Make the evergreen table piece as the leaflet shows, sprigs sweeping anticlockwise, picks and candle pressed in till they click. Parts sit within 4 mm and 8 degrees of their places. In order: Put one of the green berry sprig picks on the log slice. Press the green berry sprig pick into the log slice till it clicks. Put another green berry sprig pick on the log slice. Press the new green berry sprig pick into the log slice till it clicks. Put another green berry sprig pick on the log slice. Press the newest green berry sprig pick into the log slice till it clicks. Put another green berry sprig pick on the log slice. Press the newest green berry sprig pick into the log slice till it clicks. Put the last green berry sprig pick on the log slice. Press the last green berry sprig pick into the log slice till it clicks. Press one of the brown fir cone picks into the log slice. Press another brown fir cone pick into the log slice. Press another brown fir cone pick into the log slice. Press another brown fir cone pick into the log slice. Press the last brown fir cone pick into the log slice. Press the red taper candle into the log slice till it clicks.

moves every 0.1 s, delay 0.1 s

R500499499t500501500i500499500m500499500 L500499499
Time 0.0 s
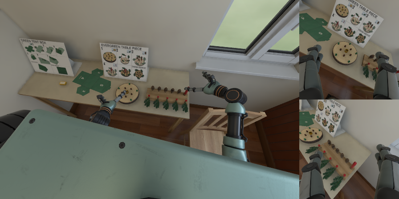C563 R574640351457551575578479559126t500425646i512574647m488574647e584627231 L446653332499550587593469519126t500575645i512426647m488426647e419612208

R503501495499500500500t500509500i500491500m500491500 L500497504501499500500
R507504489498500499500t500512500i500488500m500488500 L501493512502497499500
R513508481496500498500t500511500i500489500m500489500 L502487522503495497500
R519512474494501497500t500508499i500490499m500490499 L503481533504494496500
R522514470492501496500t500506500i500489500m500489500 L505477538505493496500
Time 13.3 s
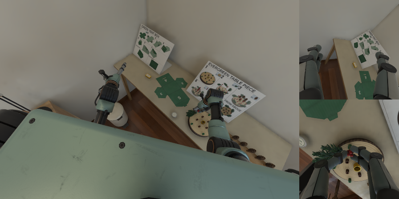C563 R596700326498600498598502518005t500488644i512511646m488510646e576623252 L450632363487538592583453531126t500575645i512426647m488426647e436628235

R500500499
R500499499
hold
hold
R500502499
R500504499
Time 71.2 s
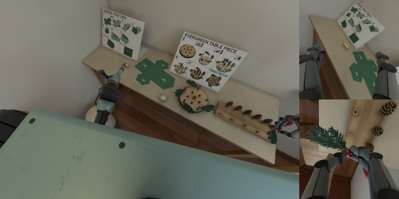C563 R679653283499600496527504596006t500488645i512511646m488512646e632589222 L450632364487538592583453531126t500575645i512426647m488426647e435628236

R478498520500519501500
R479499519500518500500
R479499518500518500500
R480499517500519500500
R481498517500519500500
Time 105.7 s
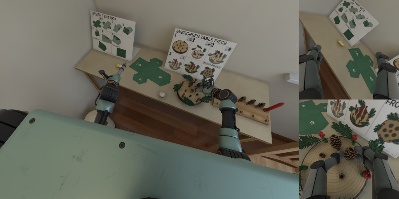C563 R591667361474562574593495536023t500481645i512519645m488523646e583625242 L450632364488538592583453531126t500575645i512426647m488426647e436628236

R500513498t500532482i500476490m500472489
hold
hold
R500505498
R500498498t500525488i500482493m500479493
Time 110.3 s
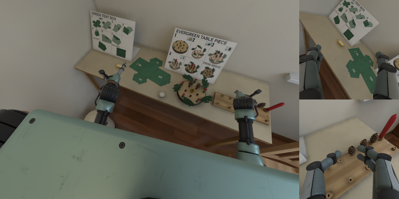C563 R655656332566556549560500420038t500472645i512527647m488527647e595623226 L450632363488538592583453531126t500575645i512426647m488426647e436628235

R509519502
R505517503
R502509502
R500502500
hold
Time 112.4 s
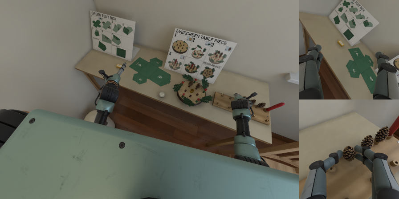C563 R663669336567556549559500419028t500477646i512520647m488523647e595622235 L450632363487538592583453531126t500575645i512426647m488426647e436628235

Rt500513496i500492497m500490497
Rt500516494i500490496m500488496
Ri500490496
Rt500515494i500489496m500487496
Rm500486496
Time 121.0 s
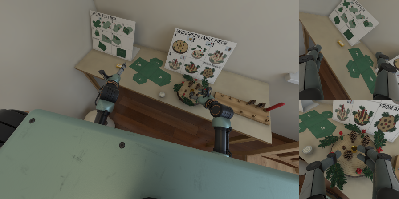C563 R579654340488559580599498516038t500472645i512527647m488527647e571629216 L450632363488538592583453531126t500575645i512426647m488426647e436628235

R544493490501515500500
R546497491501517500500
R546499491501519500500
R544500492501519500500
R541499492501518500500
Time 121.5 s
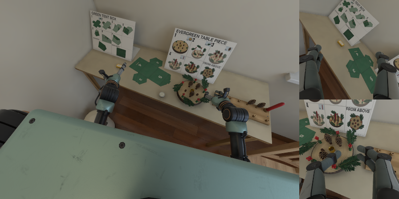C563 R603650335511558581599499488038t500472645i512527647m488527647e586625210 L450632364488538592583453531126t500575645i512426647m488426647e436628236

R542499493501519500500
R541500493501519500500
R540499493501518500500
R541499492501518500500
R542499492501519500500
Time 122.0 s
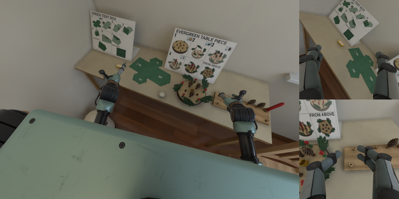C563 R627651332537557574590500456038t500472645i512527647m488527647e595622210 L450632364488538592583453531126t500575645i512426647m488426647e436628236

R544499492500519499500
R544499493500518499500
R544499493500517500500
R542500493501514500500
R535502494501511499500
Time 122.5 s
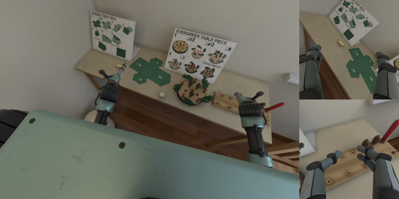C563 R651651328559556558570500428038t500472645i512527647m488527647e602619216 L450632364488538592583453531126t500575645i512426647m488426647e436628235

R526505496500508499500
R522508498500505500500
R519512500500502500500
R516517501
R512519502
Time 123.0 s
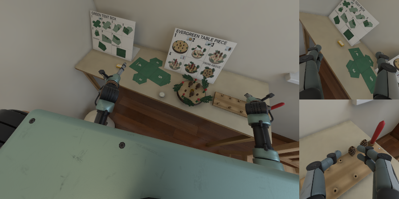C563 R667655326567556550560500420038t500472645i512527647m488527647e606617221 L450632363487538592583453531126t500575645i512426647m488426647e436628235

R509519503
R506515503
R502509502
hold
R499498499
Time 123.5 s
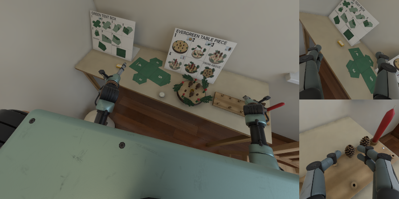C563 R672664328566556550560500420038t500472645i512527647m488527647e604618226 L450632363487538592583453531126t500575645i512426647m488426647e435628235

hold
hold
hold
R504504502500501500500
R508509504
R509511505
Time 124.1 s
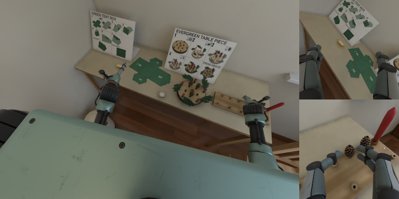C563 R673666329567556549559500419038t500472645i512527647m488527647e604618227 L450632363487538592583453531126t500575645i512426647m488426647e436628235

R508510505
R504505503
hold
hold
Rt500504500i500496500m500495500
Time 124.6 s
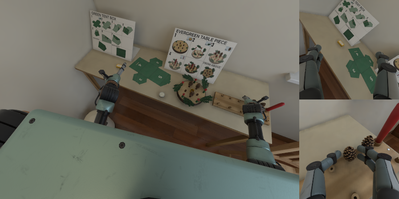C563 R676669331567556549559500419038t500472645i512527647m488527647e603618232 L450632363487538592583453531126t500575645i512426647m488426647e435628235

R500499499i500495500
Rt500504500i500495500m500495500
Rt500504500i500495500m500495500
Rt500502500i500495500m500499500
Rt500499500i500495500
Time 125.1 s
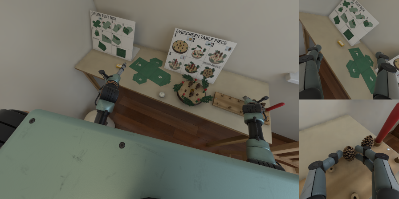C563 R676669330567556549559500419029t500476645i512521647m488523647e603618232 L450632363487538592583453531126t500575645i512426647m488426647e435628235

Ri500498500
Rt500508498i500495498m500493498
Rt500516495i500491497m500488496
Ri500491497
Ri500491497m500488497
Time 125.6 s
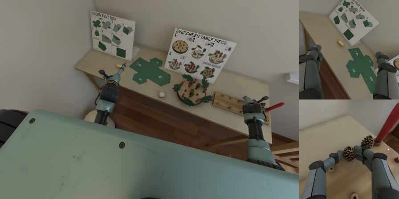C563 R676669330567556549559500419025t500478645i512518646m488522647e603618232 L450632363487538592583453531126t500575645i512426647m488426647e436628235

Rm500487496
Rt500514495i500490496
hold
Rt500515495
Rm500486496
R499497499i500490497
R499496499t500516494i500489496
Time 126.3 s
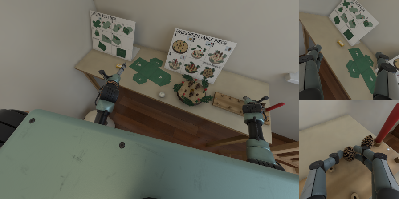C563 R676669330567556549559500419025t500478645i512518646m488522647e603618232 L450632363487538592583453531126t500575645i512426647m488426647e436628235

R500495500m500485495
R500495500
R499494499t500517494i500488496
R499493499m500484495
R499492499t500518493
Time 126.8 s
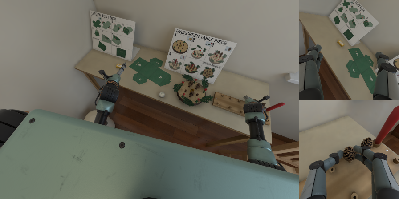C563 R676668330567556549559500419024t500478645i512518646m488522647e604618231 L450632363487538592583453531126t500575645i512426647m488426647e435628235

R499490499i500487496
R499483500m500483495
R498476500
R494472500
R488473502
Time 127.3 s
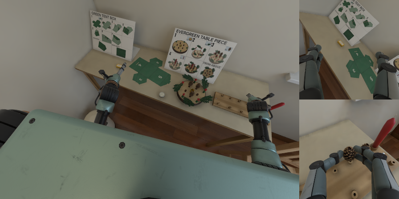C563 R676660331567556549559500419024t500478645i512518646m488522647e606616229 L450632363487538592583453531126t500575645i512426647m488426647e435628235

R480479504500497500500
R472487506500494500500
R462493508500490500500
R453496510500486500500
R450498510500483500500
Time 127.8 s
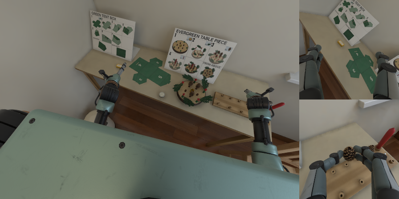C563 R663651334562556555566500425024t500478645i512518646m488522647e604618225 L450632363487538592583453531126t500575645i512426647m488426647e435628235

R448499511500482500500
R451500511500482500500
R453499511500481500500
R455499510500480501500
R456499510501481501500
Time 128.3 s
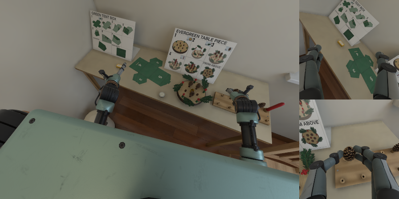C563 R636651340541556572587499451024t500478645i512518646m488522647e596622220 L450632363487538592583453531126t500575645i512426647m488426647e436628235

R455499509501481500500
R456499509500481500500
R455499510500481500500
R454499511500481500500
R452499512500480500500
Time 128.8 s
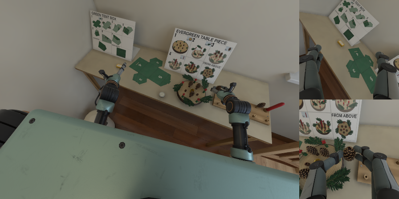C563 R611651346513556582599500484024t500478645i512518646m488522647e588626221 L450632364487538592583453531126t500575645i512426647m488426647e436628235

R452499512500481500500
R449500512500482500500
R451499511500484500500
R456499510500486500500
R464502508500490500500
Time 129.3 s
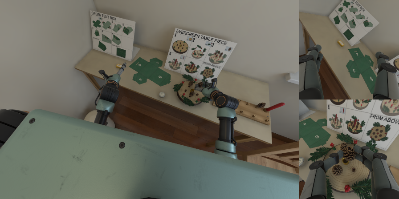C563 R583651353485556582598500518024t500478645i512518646m488522647e575629228 L450632363487538592583453531126t500575645i512426647m488426647e436628235

R475509505500495500500
R483515503500498500500
R491519501
R497519500
R500511499
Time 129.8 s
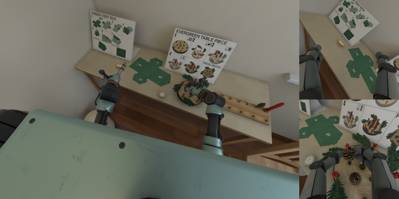C563 R570657356478556580596499527024t500478645i512518646m488522647e565629232 L450632363487538592583453531126t500575645i512426647m488426647e436628235

hold
hold
hold
R499502498499500500500
R499505497
R500506498499500500500
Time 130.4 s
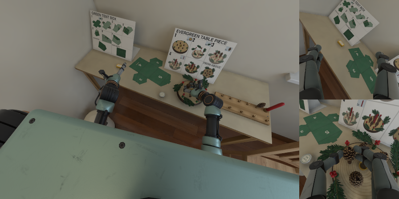C563 R570661356478556579596500527024t500478645i512518646m488522647e565629232 L450632363488538592583453531126t500575645i512426647m488426647e436628235

R500506499
R500506499
R500505499
R500503499
hold
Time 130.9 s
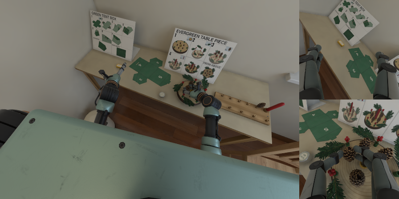C563 R570665356478557579596500527024t500478645i512518646m488522647e565629232 L450632363487538592583453531126t500575645i512426647m488426647e436628235

hold
hold
R500500499t500527487i500480491m500476490
R500502499t500532484i500476489m500472488
R500505499t500532483i500475489m500471488
R500506499
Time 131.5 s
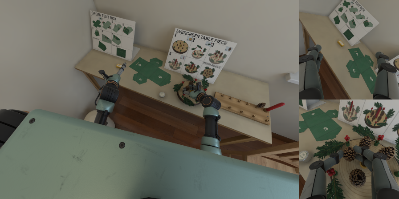C563 R570666356478557579596500527023t500479645i512517646m488522647e565629232 L450632363487538592583453531126t500575645i512426647m488426647e436628235

R499508498
R499510498
R500513498
R500515498
R500515498
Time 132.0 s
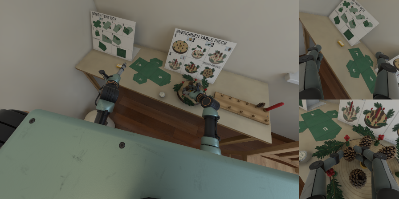C563 R570667357478556580596499527023t500480644i512518646m488522647e565629233 L450632364488538592583453531126t500575645i512426647m488426647e436628236

hold
hold
R500507498
R500500498t500525489i500481492m500478492
R500498499t500509497i500493498m500492498
Rt500499500i500501500m500501500
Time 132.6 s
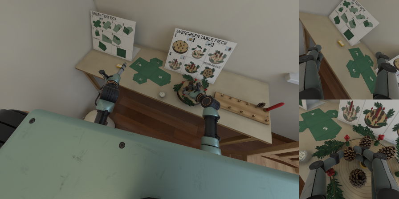C563 R570666356478557579596499527023t500479644i512518646m488522647e565629233 L450633364488538592583453531126t500575645i512426647m488426647e436628236

Rt500498500i500502500m500502500
Rt500498500i500503500m500503500
Rt500497500i500504500m500504500
R500499499
Ri500503500
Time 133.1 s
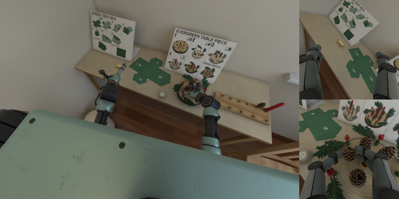C563 R570666356478557579596500527030t500475645i512521646m488525647e565629232 L450632363488538592583453531126t500575645i512426647m488426647e436628235

Rt500499500i500504500
Rt500499500
Rt500498500i500503500
Rm500499499
hold
Rt500500501
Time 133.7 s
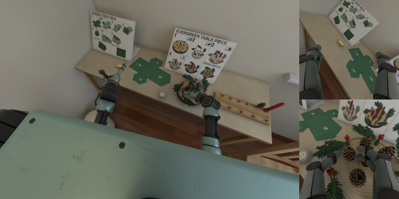C563 R570666356478557579596500527037t500472645i512527647m488527646e565629232 L450632363487538592583453531126t500575645i512426647m488426647e436628235

hold
R500497498
R501489496
R502479493
R505469489500502500500
R511465487500504500500
R523473485500508500500
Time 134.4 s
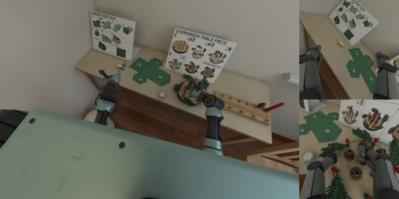C563 R571658353479557579597500526037t500472646i512527647m488526646e565630229 L450632363487538592583453531126t500575645i512426647m488426647e436628235

R535485485501511500500
R544494485501514500500
R548498485500517500500
R547499485500518500500
R545499486501518500500
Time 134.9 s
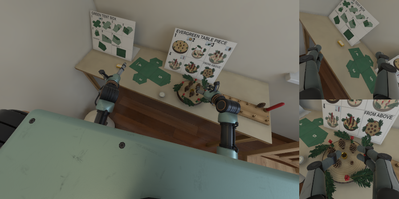C563 R591651345497557582600500504037t500472646i512527647m488527646e578628220 L450632363488538592583453531126t500575645i512426647m488426647e436628235

R543499487501519500500
R541499487500519500500
R540499487500518499500
R539500488500518499500
R539500488501519500500
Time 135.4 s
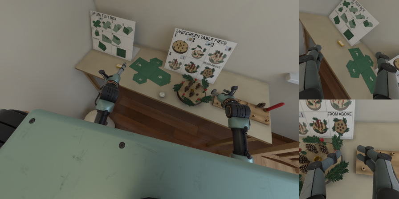C563 R616650338525557579595500470037t500472646i512527647m488527646e589625214 L450632364488538592583453531126t500575645i512426647m488426647e436628235

R540499488501519500500
R540499488500519499500
R541499488500519499500
R542499488500519500500
R543499488500518500500
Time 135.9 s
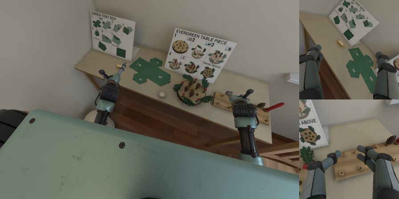C563 R639651332550556566579500439037t500472646i512527647m488527646e596622215 L450632364488538592583453531126t500575645i512426647m488426647e436628235

R546499487500518499500
R547499486500518499500
R545499487500517499500
R541500488500514499500
R534502490500510500500
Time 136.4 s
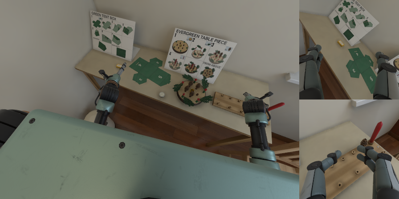C563 R664651325569555546555500417037t500472646i512527647m488527646e604618221 L450632363488538592583453531126t500575645i512426647m488426647e435628235

R526504493501507500500
R521508496
R519512497500502499500
R517516499
R513519500
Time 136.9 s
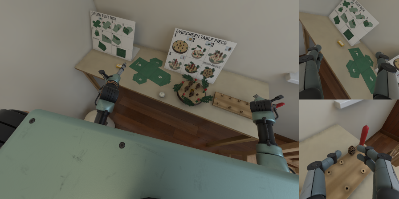C563 R680655322575555538545500411037t500472646i512527647m488527646e608615226 L450632363487538592583453531126t500575645i512426647m488426647e435628235

R509519501500500500500
R505517502
R502509501
hold
hold
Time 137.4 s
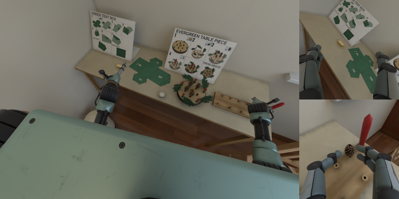C563 R685665323575555537545500411037t500472646i512527647m488527646e606616231 L450632363487538592583453531126t500575645i512426647m488426647e435628235

hold
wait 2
R504503502
R509508504500501500500
R511510505
R509509504
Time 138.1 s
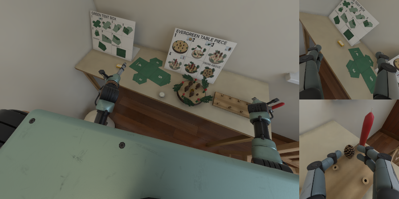C563 R687667324575555537544500410037t500472646i512527647m488527646e606616234 L450632363487538592583453531126t500575645i512426647m488426647e436628235

R505504502
hold
hold
Rt500505500i500496500m500497501
R499499499t500506500i500495500m500496501
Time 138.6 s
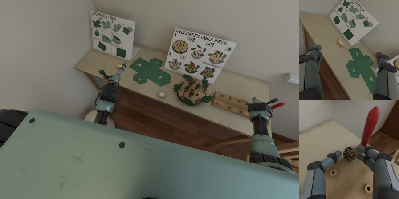C563 R690669325575555537544500410037t500472646i512527647m488527646e606615238 L450632363487538592583453531126t500575645i512426647m488426647e435628235

Rt500506500m500496500
Rt500506500i500495500m500494500
Rt500500499i500495500m500499499
Rt500500499i500495500
Rt500506498i500498499m500495498
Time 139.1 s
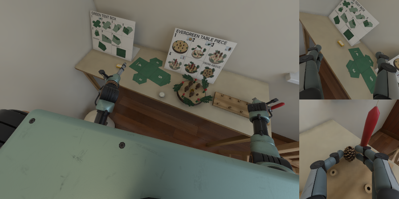C563 R690669325575555537544500410028t500478646i512521647m488524647e606615238 L450632363487538592583453531126t500575645i512426647m488426647e436628235

Rt500515496i500494498m500490498
Rt500518494i500492497m500488497
Rt500516495i500490497
Rt500514495m500487497
Rm500487496
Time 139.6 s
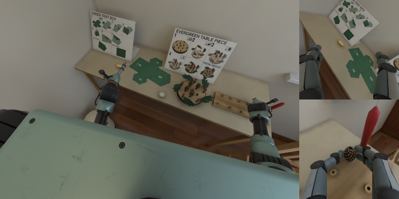C563 R690669325575555537544500410025t500480645i512520647m488524647e606615238 L450632363487538592583453531126t500575645i512426647m488426647e436628235

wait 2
R499498500499500499500
R499496500498500499500
R499495500498500499500
R500494500
R499493500499500500500
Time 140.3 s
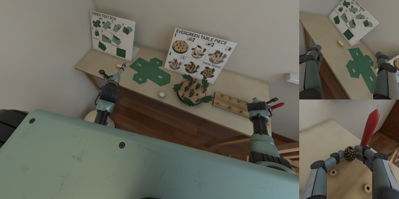C563 R689668325576555535544497410025t500480645i512520647m488524647e606615238 L450632363487538592583453531126t500575645i512426647m488426647e435628235

R499492499
R500492499
R500490499
R499484499
R497477500
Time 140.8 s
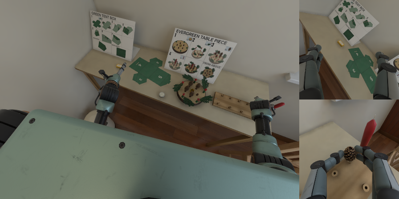C563 R690664325576556535544496410025t500480645i512520647m488524647e607614237 L450632363487538592583453531126t500575645i512426647m488426647e435628235

R494474500
R489473501
R481478503500496500500
R473485505500491500500
R466492506501487500500t500515495i500489496m500486496
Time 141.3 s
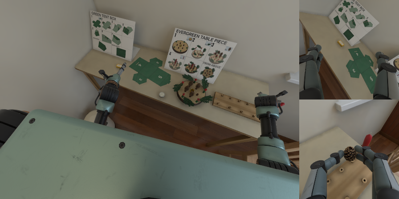C563 R683652327574556538548496412025t500480645i512520647m488524647e609614232 L450632363487538592583453531126t500575645i512426647m488426647e435628235

R460496507501484500500
R459498507500482500500t500516494i500488496
R461499507500482500500t500518493i500487495m500484495
R463499507500481500500t500520492i500485495m500483495
R466499507500481500500
